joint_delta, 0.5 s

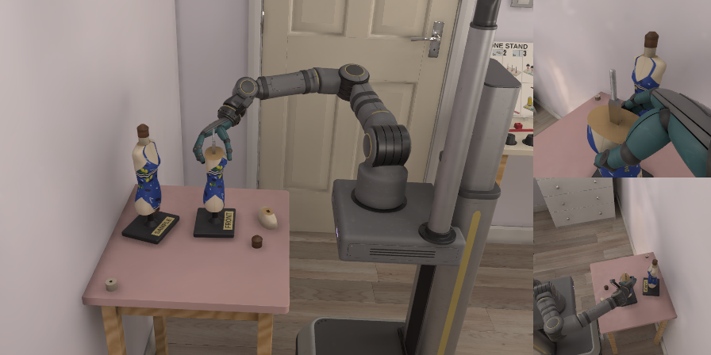R joints 81 73 91 103 -32 46 6, 503 7 950, -18 68 -71, 97 23 -2, 56, tips 13 1 104, 20 71 105, 6 69 105. Torso joints 482. Base. Camera 343 1286 1627, 1 -87 -50, -100 -3 3

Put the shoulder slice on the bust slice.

R525550510414507616412516t499496500i500511500m500512500 B500500500
